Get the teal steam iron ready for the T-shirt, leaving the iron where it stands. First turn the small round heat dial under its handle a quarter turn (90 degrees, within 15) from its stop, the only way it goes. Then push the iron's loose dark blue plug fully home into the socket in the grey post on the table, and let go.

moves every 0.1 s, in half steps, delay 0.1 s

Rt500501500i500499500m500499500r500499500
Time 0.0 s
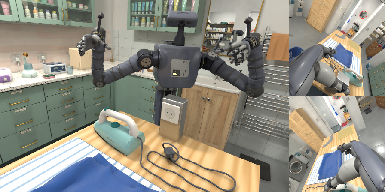C521 R448517440559536428423499436096t515488623i521606624m504606625r487607622l472604602e431577516 L589515436407537496494497600096t515512623i521394624m504394625r487393622l472396602e667568481

R503506497501498504500t500509501i500491501m500491500r500491500l500493504
R510516491504496512500t500512501i500487501m500488500r500488500l500491505
R518528485508494520500t500515501i500486501m500488500r500488500l501491504
R524540479509492528500t500512500i500489500m500488500r500488500l501490504
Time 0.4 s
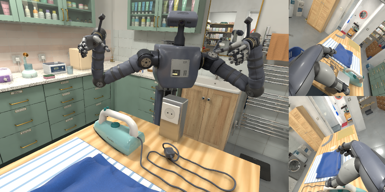C521 R450520439558541430425496435083t515498624i521594625m504596625r488596622l472597606e431577516 L589515436407537496494497600096t515512623i521394624m504394625r487393622l472396602e667568481

R527546475510490533500t500509501i500496500m500498500r500493500l500495502
R528546474512490534500t502531496i500485499m500491499r500495500l500495502
R528548474512488534500t500505500i500498500m500499500
R528548474512488534500t501521496i500487499m500490499
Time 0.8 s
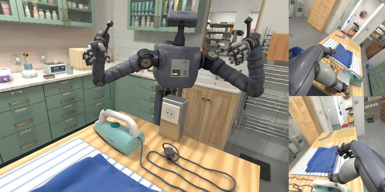C521 R455530434551561439432484428048t516521624i521581625m504587625r488587622l472589609e430576518 L589515436407537496494497600096t515512623i521394624m504394625r487393622l472396602e667568481

R530548474512490534500t499485501i500506500m500499500r500499500l500499500
R530548474510490533500
R530548474510490533500m500503501
R530548474512490534500
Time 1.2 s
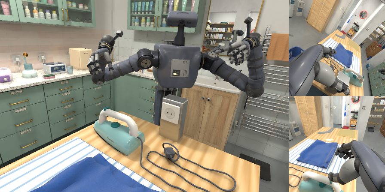C521 R461542428538577448444475421058t515512625i521584625m504584625r488586622l472588609e429572519 L589515436407537496494497600096t515512623i521394624m504394625r487393622l472396602e667568481

R530548474512490534500m500501500e483458494
R530548474511488535500
R530548474510488533500
R530548474510490533500
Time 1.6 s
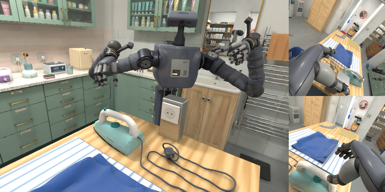C521 R467553423520589459458470414063t515508625i521585625m504586625r488586622l472588609e425564517 L589515436407537496494497600096t515512623i521394624m504394625r487393622l472396602e667568481

R532550475512490534500
R532550475512490534500
R527544477509490528500
R520534484508492522500
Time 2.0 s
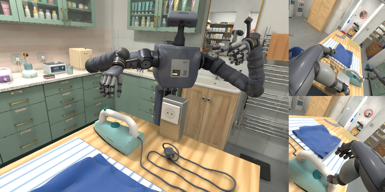C521 R473564417500595468473469409063t515508625i521585625m504586625r488586622l472588609e423551510 L589515436407537496494497600096t515512623i521394624m504394625r487393622l472396602e667568481

R511520491504496514500
hold
R500500500
hold
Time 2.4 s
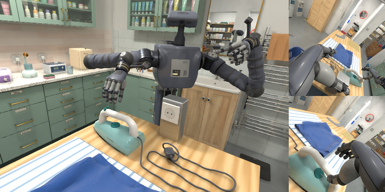C521 R474568416492595470478469407063t515508625i521585625m504586625r488586622l472588609e422544505 L589515436407537496494497600096t515512623i521394624m504394625r487393622l472396602e667568481

hold
hold
R500510494511500498500
R499522485523498495500
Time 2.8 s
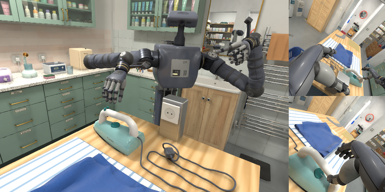C521 R474568415493595471478470407063t515508625i521585625m504586625r488586622l472588609e422544505 L589515436407537496494497600096t515512623i521394624m504394625r487393622l472396602e667568481

R496532480527498494500
R495538477527500494500t500504500i500496500m500496500r500496500l500496500
R496548482525494494500i500495500m500495500r500495500l500495500
R496554486521486494500t500508500i500491500m500492500r500492500l500492500
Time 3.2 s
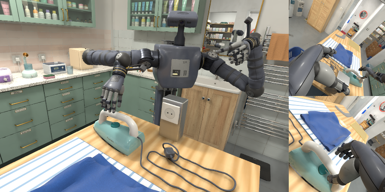C521 R474576412497600491478490403059t515510625i521583625m504584625r488584622l473585610e423537499 L589515436407537496494497600096t515512623i521394624m504394625r487393622l472396602e667568481

R498556493513476498500t500505500i500497500m500499500l500495500
R499552497506470500500t502526495i500487498m500493499r500495500l500496500
R499544502502468501500t500504500i500495500m500495500r500495500l500496500
R499538502500470500500t499500500
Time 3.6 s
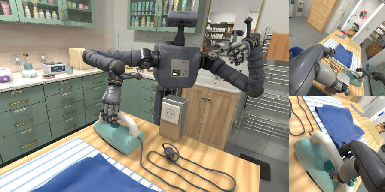C521 R473588411500600500497500400034t516527623i521573625m504577625r488577622l472578609e423536498 L589515436407537496494497600096t515512623i521394624m504394625r487393622l472396602e667568481

R502528501500480500500t500503500i500497500m500498500
R500522500t500497500i500501500
R500518500m500499500
R501518503t500496501
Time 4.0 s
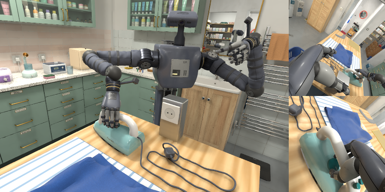C521 R473593411500600500509500400036t515522624i521572625m504574625r488574622l472576609e423538500 L589515436407537496494497600096t515512623i521394624m504394625r487393622l472396602e667568481

R501516503i500502501m500497501r500495500l500497500
Rm500496500l500496500
Rm500495500r500495500l500496500
Rt501513498i500497500m500497499l500496500
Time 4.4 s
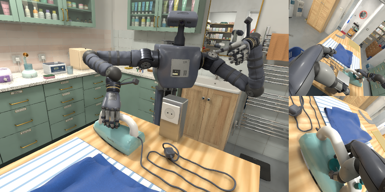C521 R474593410500600498509498400037t515519625i521571625m504572625r488569622l472573609e423539500 L589515436407537496494497600096t515512623i521394624m504394625r487393622l472396602e667568481

Rt503538487i500485496m500491497
Rt507556470i500473490m501485494
R497514501504504501500t508558464i499470488m501484494
R498514499504520501500t508556466i499469488m501483494r500498500l500498500
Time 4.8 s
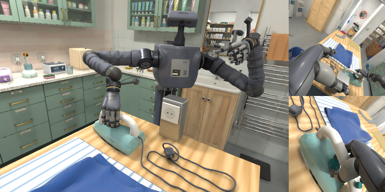C521 R474593411500600499508499400031t515524624i522569624m504569624r488568622l472570609e423539500 L589515437407537496494497600096t515512623i521394624m504394625r487393622l472396602e667568481

R498514499502536501500t507552470i500470489m501483494
R494518498503544499500t505546475i505476492m501486495
R494522498504544499500t504536482i505480494m501488496 L496502492
R494522498504546499500t502529488i505484496m501490497e513470462
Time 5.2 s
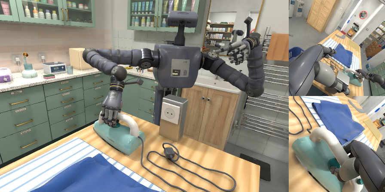C521 R474592411500600498483498401023t516530623i516568624m503569625r488566622l472568609e424535497 L589515437407537496494498600096t515512623i521394624m504394625r487393622l472396602e667568481

R498522499504546499500t501522492i503489497m501493498e517472457
R498522499504546499500t502514496i502494499m501496499e522462453
R498522499504546499500t502505499i501498500m500498500e528452448
R497522501504546499500t503502500i500500501e529454451
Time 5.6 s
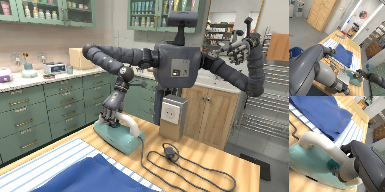C521 R474592411500600499452499412023t512530623i521567624m504569625r488566622l472568609e427528489 L589515437407537496494498600096t515512623i521394624m504394625r487393622l472396602e667568481

R497522501503544499500t503501500i500501501m500499500e531466453
R497522501502528501500t503506499i500499500m500498499
Rt504509498i500497500m500497499
R497516501t504504500i500501501m500500499r500503500l500501500
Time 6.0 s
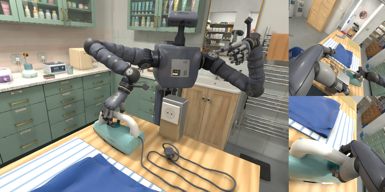C521 R474592411499600499433499426024t512529623i521566624m504569625r488566622l472569609e432520481 L589515437407537496494497600096t515512623i521394624m504394625r487393622l472396602e667568481

R497510501t503494501i500507501m500505500r500508500l499506500
R497504501t503487502i500511501m500509501r500512500l500508500
R497498501503498499500t502486501i500512501l499508500
R499496502500478500500t501485501l500506500
